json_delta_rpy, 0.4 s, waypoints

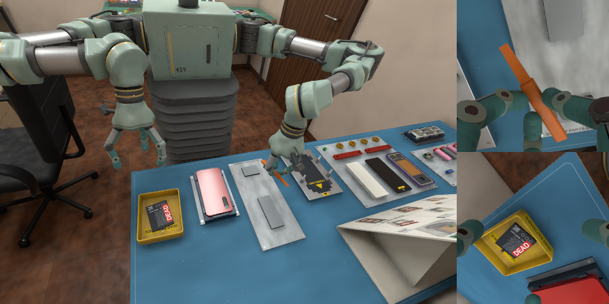R 399 -181 931, 30 -3 -95, -40 90 -16, 100, tips 0 -58 147, 51 28 146, -50 29 147. L 465 198 876, 1 0 -100, 36 -93 0, 14, tips 0 18 147, 11 -7 147, -12 -7 145. Base. Camera 806 -85 1345, -66 24 -71, 25 96 9

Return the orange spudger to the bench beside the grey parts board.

{"right": {"thumb": {"thumb_x": 0.0, "thumb_y": -0.7, "thumb_z": 0.3}, "index": {"index_x": 0.6, "index_y": 0.1, "index_z": -0.1}, "middle": {"middle_x": -0.6, "middle_y": 0.1, "middle_z": -0.8}}, "left": {"position": {"x": -30.4, "y": 40.9, "z": -7.5}, "rotation": {"roll": 0.2, "pitch": 0.3, "yaw": -19.6}, "grip": 0.00, "thumb": {"thumb_x": 0.0, "thumb_y": -8.2, "thumb_z": -3.7}, "index": {"index_x": -1.3, "index_y": 6.3, "index_z": -1.8}, "middle": {"middle_x": -0.4, "middle_y": 4.5, "middle_z": -1.0}}, "base": {"forward": 0.1, "left": -0.1, "turn_left": 0.0}}
